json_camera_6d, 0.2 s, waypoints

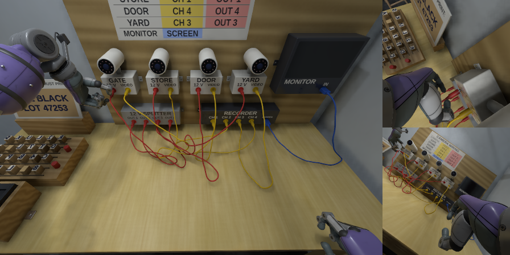R 299 247 372, -5 22 97, -7 -97 21, 12, tips 17 28 107, 17 67 108, 6 43 74, -10 40 66. L -278 -102 562, 80 22 56, 58 -55 -60, 11, tips 17 -28 106, 18 -66 108, 6 -43 73, -10 -40 65. Base. Head 0 43. Camera 515, 0 -74 -68
{"right": {"position": [0.299, 0.247, 0.372], "rotation": [-0.996, 0.057, -0.064, -0.070, -0.974, 0.214], "gripper": 0.012, "thumb": [0.017, 0.028, 0.107], "index": [0.017, 0.067, 0.108], "middle": [0.006, 0.043, 0.074], "ring": [-0.010, 0.040, 0.066]}, "left": {"position": [-0.278, -0.102, 0.562], "rotation": [-0.178, -0.804, 0.568, 0.579, -0.552, -0.600], "gripper": 0.011, "thumb": [0.017, -0.028, 0.106], "index": [0.018, -0.066, 0.108], "middle": [0.006, -0.043, 0.073], "ring": [-0.010, -0.040, 0.065]}, "base": [0.000, 0.000, 0.000], "head": [-0.001, 0.742]}

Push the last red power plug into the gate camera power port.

{"right": {"position": [0.299, 0.247, 0.372], "rotation": [-0.996, 0.057, -0.064, -0.070, -0.974, 0.214], "gripper": 0.012, "thumb": [0.017, 0.027, 0.107], "index": [0.017, 0.067, 0.108], "middle": [0.006, 0.043, 0.074], "ring": [-0.010, 0.040, 0.066]}, "left": {"position": [-0.278, -0.102, 0.561], "rotation": [-0.177, -0.803, 0.569, 0.577, -0.553, -0.600], "gripper": 0.011, "thumb": [0.017, -0.028, 0.106], "index": [0.017, -0.066, 0.108], "middle": [0.006, -0.043, 0.074], "ring": [-0.010, -0.041, 0.065]}, "base": [0.000, 0.000, 0.000], "head": [-0.001, 0.742]}
